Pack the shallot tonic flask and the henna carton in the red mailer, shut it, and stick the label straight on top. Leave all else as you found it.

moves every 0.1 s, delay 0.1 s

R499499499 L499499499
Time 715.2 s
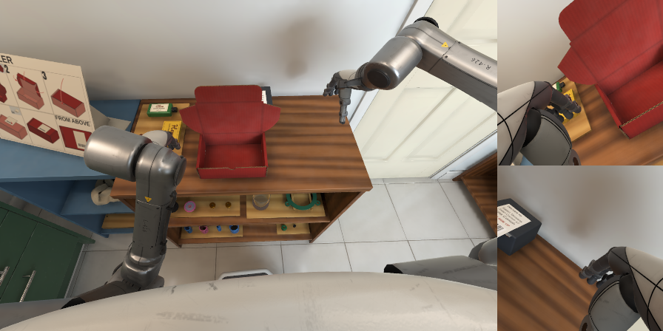C558 R562622380500600500491500600104t509490633i525612635m507613635r489613631e632570299 L445626329500600500510500400104t509510633i525388635m506387635r489387631e432644255

B495502498
B484508493
L499499497 B470516488
B461522484
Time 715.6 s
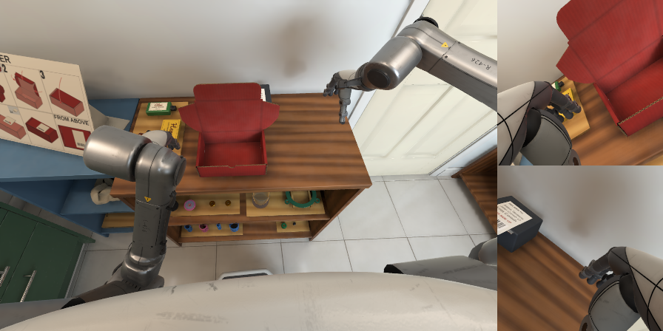C558 R562622379500600499491501600104t509490633i525612635m507613635r489613631e631569296 L444626328500600499510499400104t509510633i525388635m506387635r489387631e431644252

B459522483
B465518486
B479511491
hold
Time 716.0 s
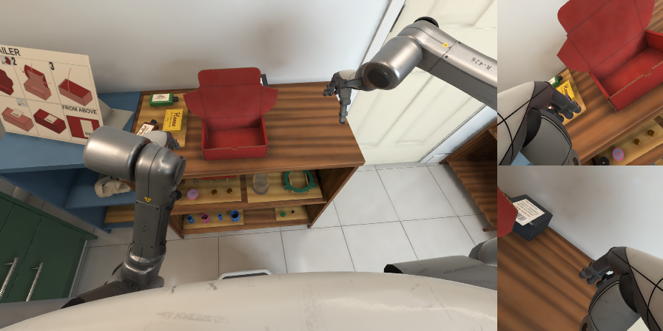C558 R563621382500600500490500600104t509490633i525612635m507613635r489613631e633570302 L445626331500600500510500400104t509510633i525388635m506387635r489387631e432644258

hold
hold
hold
hold
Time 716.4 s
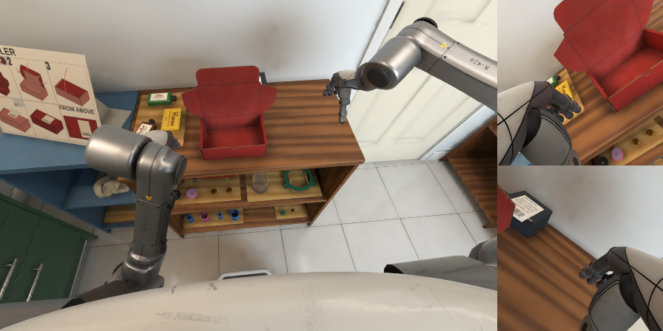C558 R562622380500600500491500600104t509490633i525612635m507613635r489613631e632570298 L445626329500600499510499400104t509510633i525388635m506387635r489387631e431644254

hold
hold
hold
hold
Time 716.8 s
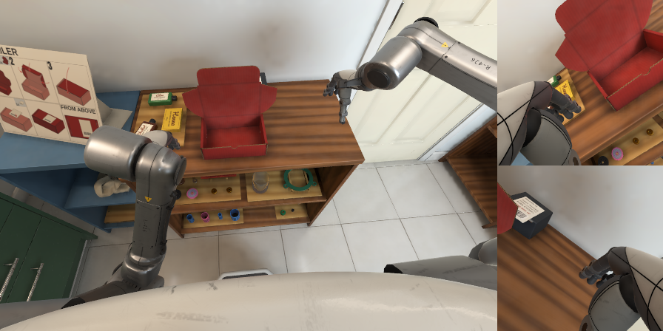C558 R562622381500600500491500600104t509490633i525612635m507613635r489613631e632570299 L445626329500600500510500400104t509510633i525388635m506387635r489387631e432644255

hold
hold
R498499498500500501500
R495499496499501502500
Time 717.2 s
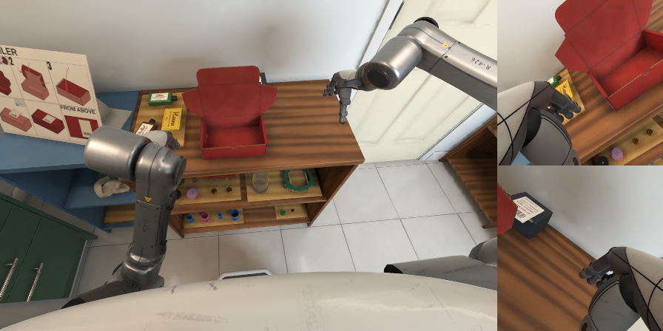C558 R562622380499600500491500600104t509490633i525612635m507613635r489613631e632570299 L445626329500600500510500400104t509510633i525388635m506387635r489387631e432644255

R491498494497501505500
R486496490496502508500e500498501
R482495487494503511500e500497501
R478493484492504514500e500498501
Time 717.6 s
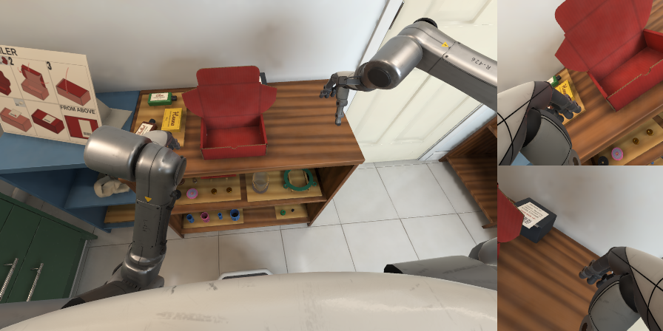C558 R557621377489599494493505600104t509490633i525612635m507613635r489613631e632569299 L445626329500600500510500400104t509510633i525388635m506387635r489387631e432644255

R473492481490505517500e499501501
R470489479488506519500e500499501
R468484476485507521500e500498501
R466479474482509523500e500498501
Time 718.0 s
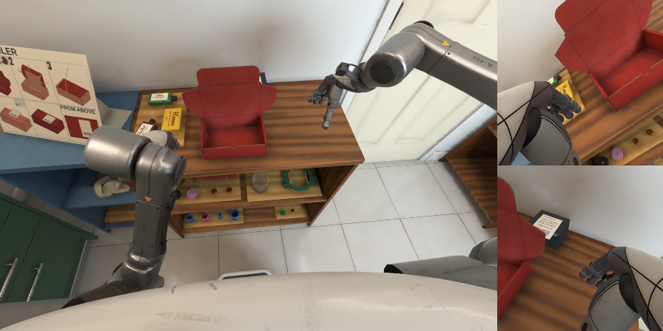C558 R544616368463591480498521598104t509490633i525612635m507613635r489613631e632568299 L445626329500600500510500400104t509510633i525388635m506387635r489387631e432644255

R465474473480510525500e500499500
R465468474477511527500e500499500
R466463475474513528500e500499500
R468457477471514528500e500497501
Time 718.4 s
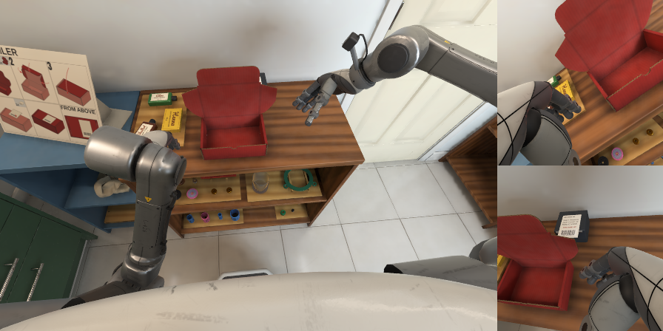C558 R529603357430562465501550586104t509490633i525612635m507613635r489613631e632567299 L445626329500600500510500400104t509510633i525388635m506387635r489387631e432644255

R470451480467515529500e500497501
R474447485464515529500e501497500
R479444490461515528500e500499500
R484442496457516527500e500499500
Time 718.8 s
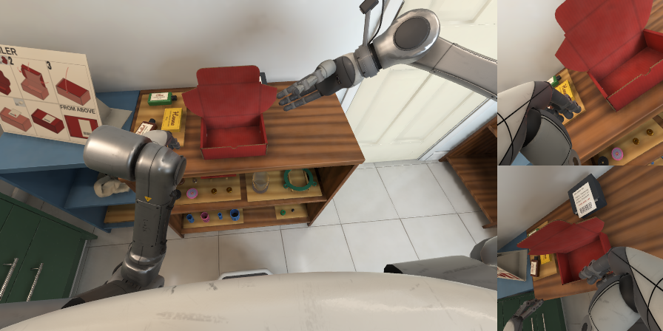C558 R517580351407510465490584553104t509490633i525612635m507613635r489613631e633565299 L445626329500600500510500400104t509510633i525388635m506387635r489387631e432644255

R490442503453516527500e500499500
R495444510451515527500e501500499
R501448518449514526500e501500499
R506454524447513525500e500499500
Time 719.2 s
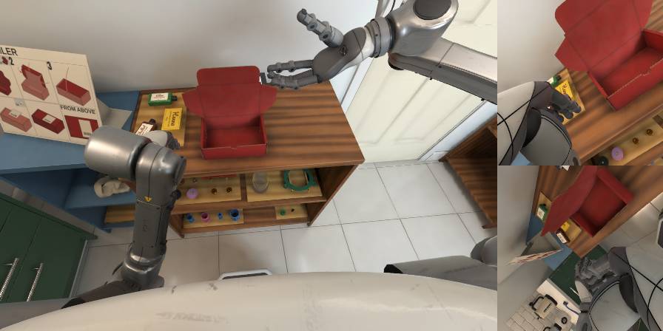C558 R515555356408461497462592494104t509490633i525612635m507613635r489613631e634563299 L445626329500600500510500400104t509510633i525388635m506387635r489387631e432644255

R510461529444511524500e501498499
R513469533443509524500e501498499
R516478535442508523500e500500500
R518487536442506522500e501499499
